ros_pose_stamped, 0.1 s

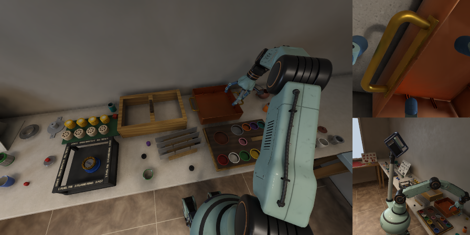R 545 -251 72, -1 28 -96, 0 96 28, 107, tips 0 -62 147, 53 31 147, -53 31 147. Base. Head -10 55. Camera 44 197 674, 57 -10 -82, -17 -98 0
pose: {position: {x: 0.5455, y: -0.2508, z: 0.0724}, orientation: {x: 0.002, y: -0.990, z: -0.143, w: 0.006}}
gripper: {position: 0.1075}
thumb: {thumb_x: 0.0000, thumb_y: -0.0621, thumb_z: 0.1472}
index: {index_x: 0.0532, index_y: 0.0308, index_z: 0.1468}
middle: {middle_x: -0.0535, middle_y: 0.0307, middle_z: 0.1469}
base: {forward: 0.0000, left: 0.0000, turn_left: 0.000}
head: {pan: -0.175, tilt: 0.959}

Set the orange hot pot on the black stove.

pose: {position: {x: 0.5455, y: -0.2508, z: 0.0694}, orientation: {x: 0.002, y: -0.990, z: -0.143, w: 0.006}}
gripper: {position: 0.1022}
thumb: {thumb_x: 0.0000, thumb_y: -0.0571, thumb_z: 0.1472}
index: {index_x: 0.0492, index_y: 0.0288, index_z: 0.1468}
middle: {middle_x: -0.0495, middle_y: 0.0287, middle_z: 0.1469}
base: {forward: 0.0000, left: 0.0001, turn_left: 0.000}
head: {pan: -0.173, tilt: 0.960}
